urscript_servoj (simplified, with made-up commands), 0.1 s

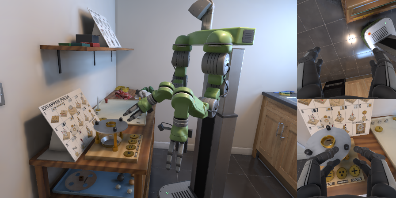R joints -55 -12 77 42 89 118 -58, 502 72 1021, 69 -36 -62, -46 -89 0, 36, tips 19 -26 146, 18 26 146, -18 25 146, -18 -26 146. L joints 37 -34 84 65 66 -155 81, 357 411 949, 0 0 -100, -61 -79 0, 126, tips 18 74 147, 18 -74 146, -18 -74 147, -18 74 147. Torso joints 735. Base. Camera 672 1018 1378, -27 -93 -26, -96 27 4
right: servoj([-0.9668, -0.2064, 1.3511, 0.7355, 1.5599, 2.0511, -1.0070])
right: rq_move(182)
right: set_thumb([0.019, -0.026, 0.146])
right: set_index([0.018, 0.026, 0.146])
right: set_middle([-0.018, 0.025, 0.146])
right: set_ring([-0.018, -0.026, 0.146])
left: servoj([0.6531, -0.5990, 1.4737, 1.1416, 1.1504, -2.7057, 1.4153])
left: rq_move(0)
left: set_thumb([0.018, 0.074, 0.147])
left: set_index([0.018, -0.074, 0.146])
left: set_middle([-0.018, -0.074, 0.147])
left: set_ring([-0.018, 0.074, 0.147])
set_torso([0.735])
set_base([0.000, 0.000, 0.0000])

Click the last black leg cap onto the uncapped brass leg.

right: servoj([-0.9049, -0.1666, 1.4054, 0.7063, 1.6769, 2.1478, -1.1293])
right: rq_move(183)
right: set_index([0.018, 0.025, 0.146])
right: set_ring([-0.018, -0.025, 0.146])
left: set_thumb([0.018, 0.074, 0.146])
left: set_index([0.018, -0.075, 0.146])
set_base([0.000, 0.000, -0.0005])
